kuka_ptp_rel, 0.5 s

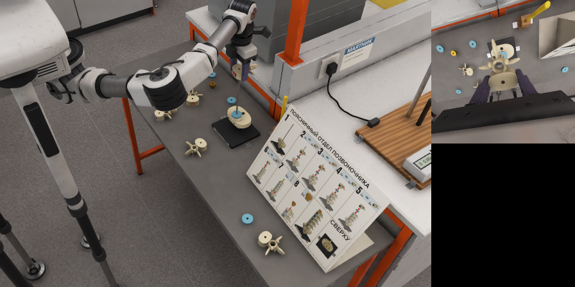R joints 66 107 -85 93 -73 94 29, 743 -157 285, 0 0 -100, -1 -100 0, 54. Torso joints 623. Base. Camera 80 -1032 1171, 36 55 -75, 84 -54 1

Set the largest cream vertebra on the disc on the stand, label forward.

PTP_REL {A1 -0.04, A2 -0.56, A3 -0.67, A4 0.39, A5 -0.59, A6 -0.70, A7 0.18}
GRIP(52.4)
